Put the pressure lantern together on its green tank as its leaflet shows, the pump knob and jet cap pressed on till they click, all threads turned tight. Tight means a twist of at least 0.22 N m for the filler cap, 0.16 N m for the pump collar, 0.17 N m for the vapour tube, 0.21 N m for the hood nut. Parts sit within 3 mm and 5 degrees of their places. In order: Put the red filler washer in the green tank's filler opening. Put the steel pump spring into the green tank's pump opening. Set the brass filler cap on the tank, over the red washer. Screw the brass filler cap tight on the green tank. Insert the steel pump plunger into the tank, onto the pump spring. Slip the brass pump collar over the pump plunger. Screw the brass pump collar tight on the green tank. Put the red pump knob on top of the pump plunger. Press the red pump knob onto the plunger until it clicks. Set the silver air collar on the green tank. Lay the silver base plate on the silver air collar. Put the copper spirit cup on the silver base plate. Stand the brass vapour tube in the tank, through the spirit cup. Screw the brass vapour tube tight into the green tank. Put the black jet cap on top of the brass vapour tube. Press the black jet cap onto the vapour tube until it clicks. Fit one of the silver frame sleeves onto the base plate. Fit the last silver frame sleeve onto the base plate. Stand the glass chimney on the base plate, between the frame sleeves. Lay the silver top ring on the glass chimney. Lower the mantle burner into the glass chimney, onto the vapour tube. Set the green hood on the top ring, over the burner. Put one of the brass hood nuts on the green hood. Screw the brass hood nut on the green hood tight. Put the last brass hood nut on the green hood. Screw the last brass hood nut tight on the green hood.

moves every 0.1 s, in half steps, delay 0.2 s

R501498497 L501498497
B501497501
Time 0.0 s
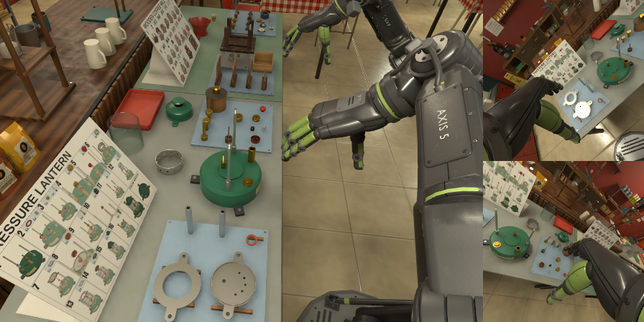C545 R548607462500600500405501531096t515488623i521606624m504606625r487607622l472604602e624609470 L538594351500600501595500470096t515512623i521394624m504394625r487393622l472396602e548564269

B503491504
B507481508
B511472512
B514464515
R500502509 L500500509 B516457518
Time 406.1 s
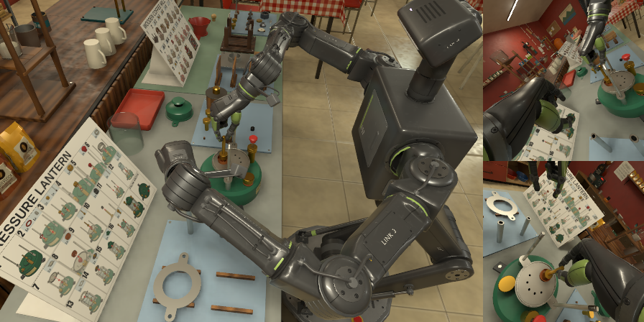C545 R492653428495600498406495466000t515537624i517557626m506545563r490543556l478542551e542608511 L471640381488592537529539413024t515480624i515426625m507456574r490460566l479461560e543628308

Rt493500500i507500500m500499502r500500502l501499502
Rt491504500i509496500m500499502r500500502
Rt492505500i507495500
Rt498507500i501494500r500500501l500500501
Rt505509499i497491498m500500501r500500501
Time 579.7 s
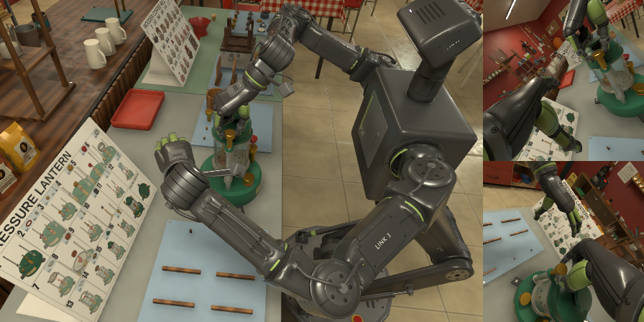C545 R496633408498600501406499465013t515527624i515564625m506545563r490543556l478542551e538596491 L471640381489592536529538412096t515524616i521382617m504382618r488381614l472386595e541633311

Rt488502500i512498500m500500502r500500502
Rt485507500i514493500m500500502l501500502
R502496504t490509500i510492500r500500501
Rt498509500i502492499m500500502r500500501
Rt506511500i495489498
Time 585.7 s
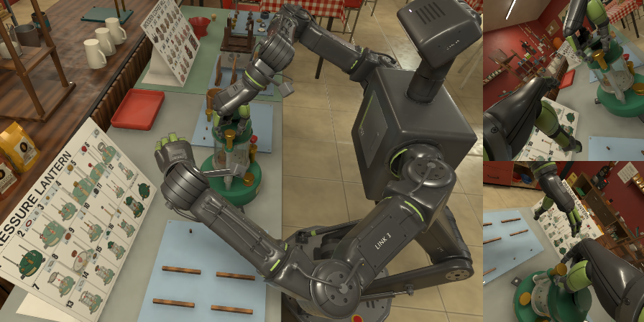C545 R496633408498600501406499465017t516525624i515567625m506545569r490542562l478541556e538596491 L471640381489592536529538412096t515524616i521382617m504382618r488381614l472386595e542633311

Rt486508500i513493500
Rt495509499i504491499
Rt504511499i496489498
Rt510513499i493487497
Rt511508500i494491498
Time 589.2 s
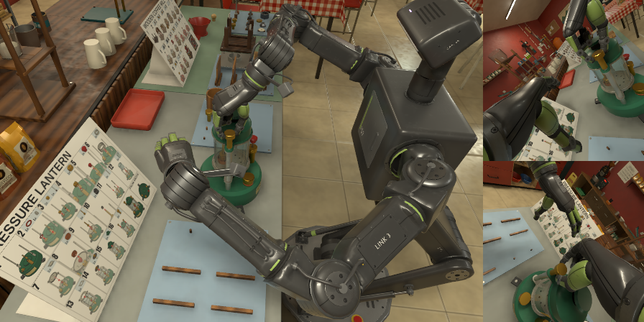C545 R496633408498600501406499465013t513527625i516564625m506545569r490542562l478541556e538596491 L471640381489592536529538412096t515524616i521382617m504382618r488381614l472386595e541633311

Rt500496500
Rt494498500i506502500
Rt486502500i512498500
Rt483507500i515494500
Rt488509500i511492500
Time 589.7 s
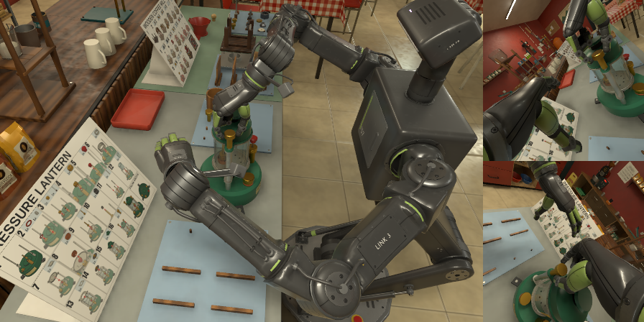C545 R496633408498600501406499465018t516523624i515568625m506545569r490542562l478541556e538596491 L471640381489592536529538412096t515524616i521382617m504382618r488381614l472386595e542633311

Rt498510500i503491499
Rt506511499i495489497
Rt510512498i492488496
Rt510506499i494492497
hold
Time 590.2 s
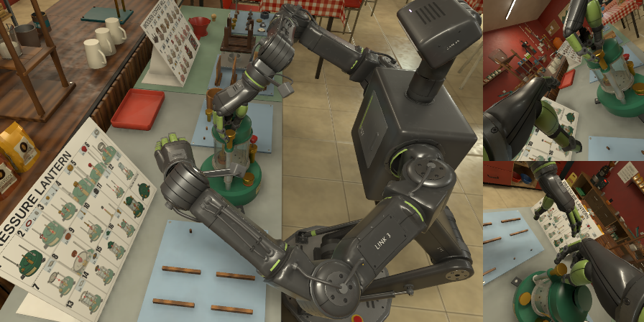C545 R496633408498600501406499465002t501535624i530557624m506545569r490542562l478541556e538596491 L471640381489592536529538412096t515524616i521382617m504382618r488381614l472386595e542633311

Rt511506499i495492497
Rt511507498i494492496
Rt512508497i493492496
Rt512510497i493491496
Rt512511497i494490497
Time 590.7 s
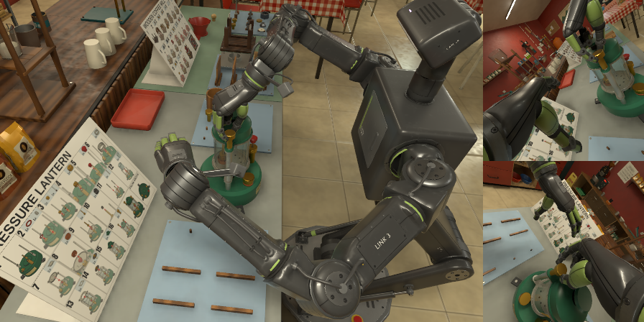C545 R496633408498600501406499465007t504531624i526560625m506545569r490542562l478541556e538596491 L471640381489592536529538412096t515524616i521382617m504382618r488381614l472386595e541633311

Rt511513496i496489496
hold
Rt504500500i498501500
Rt503497500i499504500
Rt502496500i499505500
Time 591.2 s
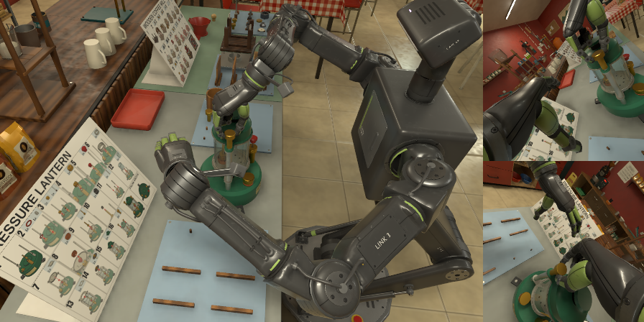C545 R496633408498600501406499465013t514527624i516564625m506545569r490542562l478541556e538596491 L471640381489593536529538412096t515524616i521382617m504382618r488381614l472386595e542633311

Rt497497500i503503500
Rt489500500i510500500
Rt484505500i515495500
Rt485508500i513492500
Rt493509499i506492499
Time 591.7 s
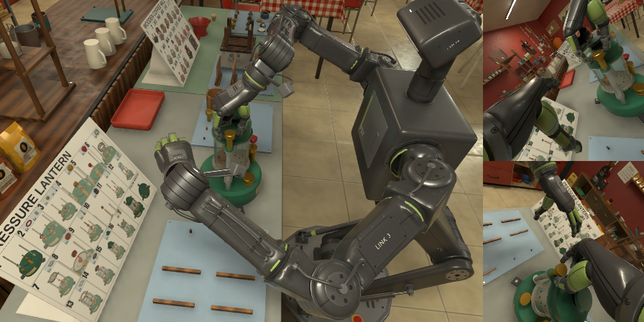C545 R496633408498600501406499465019t512523625i519568625m506545569r490542562l478541556e538596491 L471640381489592536529538412096t515524616i521382617m504382618r488381614l472386595e542633311

Rt503511499i498490498
Rt509513499i493488497
Rt511508500
hold
Rt511506499i495492497
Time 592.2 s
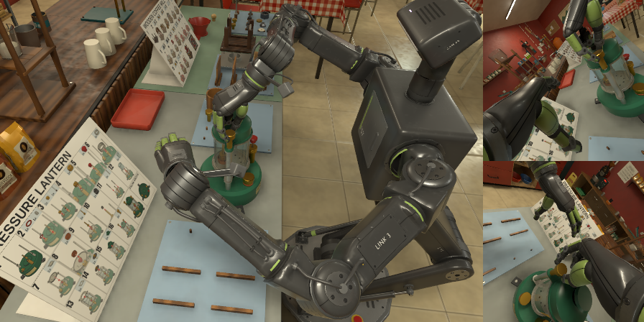C545 R496633408498600501406499465002t500534624i530557624m506545569r490542562l478541556e538596491 L471640381489592536529538412096t515524616i521382617m504382618r488381614l472386595e542633311

Rt511506498i494492496
Rt511507497i492492496
R504500502t512508497i493492496
Rt511510497i493491496
Rt511511496i495490496
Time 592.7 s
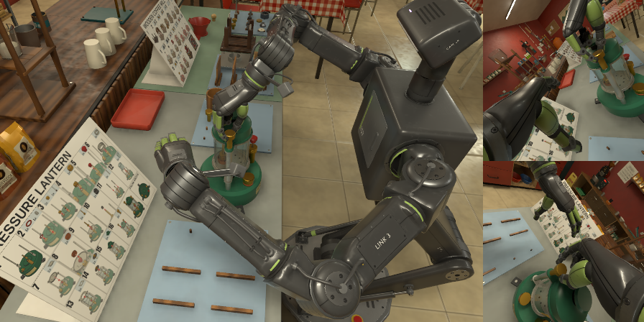C545 R496633408498600501406499465006t505532624i526559625m506545569r490542562l478541556e538596491 L471640381489592536529538412096t515524616i521382617m504382618r488381614l472386595e541633311

Rt510512496
Rt504499500i497501500
Rt503497500i499503500
Rt502496500i499505500
Rt499497500i501503500
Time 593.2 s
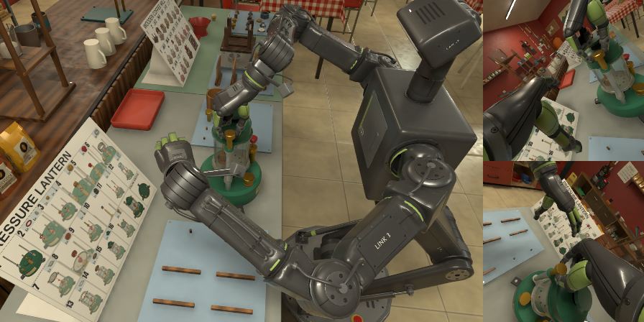C545 R496633408498600501406499465013t515527624i516564625m506545569r490542562l478541556e538596491 L471640381489593536529538412096t515524616i521382617m504382618r488381614l472386595e542633311

Rt492499500i507501500
Rt485503500i513496500
Rt484507500i515493500
Rt490509500i509492500
Rt499510500i501491499
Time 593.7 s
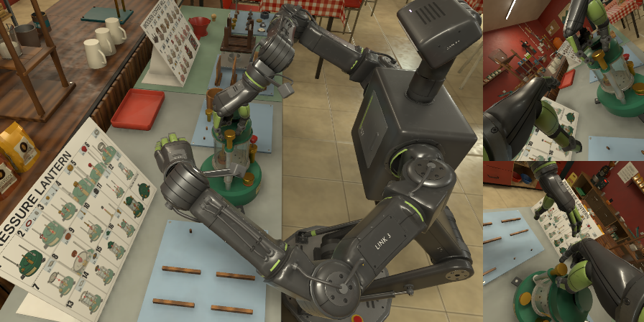C545 R496633408498600501406499465018t508524624i523567625m506545569r490542562l478541556e538596491 L471640381489592536529538412096t515524616i521382617m504382618r488381614l472386595e542633311

Rt507512499i494488497
Rt510512498i492488496
Rt510506499i494492497
hold
Rt511506499i495492497
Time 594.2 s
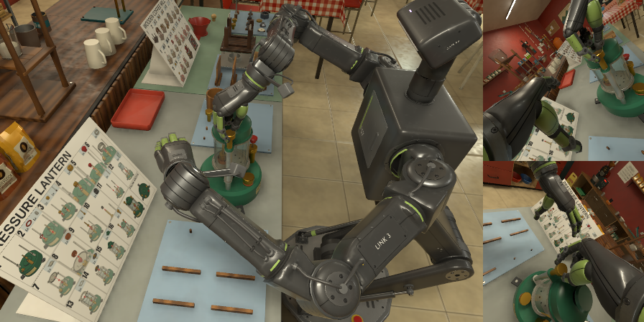C545 R496633408498600501406499465000t501536624i529557625m506545569r490542562l478541556e538596491 L471640381489592536529538412096t515524616i521382617m504382618r488381614l472386595e542633311

Rt511507498i494492496
Rt512508497i493492496
Rt512509497i493491496
Rt512511497i494490496
Ri496488496
